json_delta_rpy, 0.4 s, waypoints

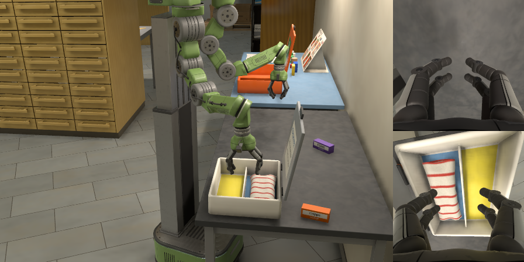R 453 -463 141, 8 1 -100, -97 -21 -9, 80, tips 18 -48 146, 18 48 146, -18 48 146, -18 -48 146. L 325 370 159, 0 0 -100, 99 17 0, 25, tips 18 21 146, 18 -21 147, -18 -21 147, -18 21 147. Base. Camera 963 -1828 939, -43 81 -40, 89 45 -3

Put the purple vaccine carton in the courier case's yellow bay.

{"right": {"position": {"x": 0.3, "y": -2.7, "z": -1.6}, "rotation": {"roll": 0.2, "pitch": 0.0, "yaw": 0.0}, "grip": 0.63, "thumb": {"thumb_x": 0.0, "thumb_y": -0.2, "thumb_z": 0.1}, "index": {"index_x": 0.0, "index_y": -0.3, "index_z": 0.0}, "middle": {"middle_x": 0.0, "middle_y": -0.3, "middle_z": 0.0}, "ring": {"ring_x": 0.0, "ring_y": -0.5, "ring_z": -0.1}}, "left": {"position": {"x": 0.4, "y": -2.8, "z": 1.0}, "rotation": {"roll": 0.2, "pitch": 0.0, "yaw": 0.0}, "thumb": {"thumb_x": 0.0, "thumb_y": 0.3, "thumb_z": 0.2}, "index": {"index_x": 0.0, "index_y": -0.9, "index_z": 0.1}, "middle": {"middle_x": 0.0, "middle_y": 0.1, "middle_z": 0.0}, "ring": {"ring_x": 0.0, "ring_y": 0.2, "ring_z": 0.2}}, "base": {"forward": -7.7, "left": -39.4, "turn_left": -11.6}}
